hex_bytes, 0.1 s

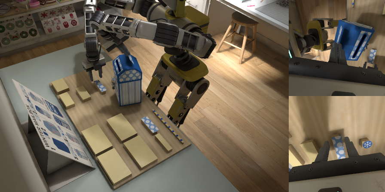R -245 950 1119, 0 100 0, 83 0 55, 42. L -67 720 1021, 52 84 14, -81 54 -22, 0. Base. Camera 1018, 1 70 72, 100 -2 0

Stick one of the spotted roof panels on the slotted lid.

8008008008008008009D380281A82C800800800FF5800800800
